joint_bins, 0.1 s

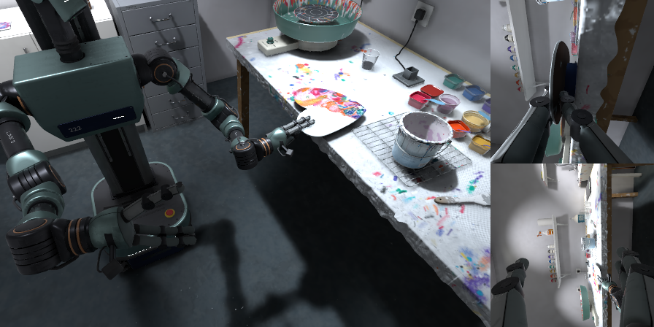R joints 73 -14 47 73 -72 122, 707 123 224, 19 98 -1, -1 -1 -100, 126, tips 0 -76 145, 12 74 147, -12 74 147. L joints 4 38 110 -58 -105 69, 402 619 4, -8 100 5, 0 5 -100, 0, tips 0 -14 147, 12 -27 158, -12 -27 158. Torso joints 391. Camera 1022 98 678, -61 29 -73, 43 90 0

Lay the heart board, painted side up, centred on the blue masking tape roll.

128 128 128 128 128 128 255 128 128 128 128 128 128 128 128 128 128 128 128 128 128 128 0 128 138 141 128 110 135 128 110 136 128
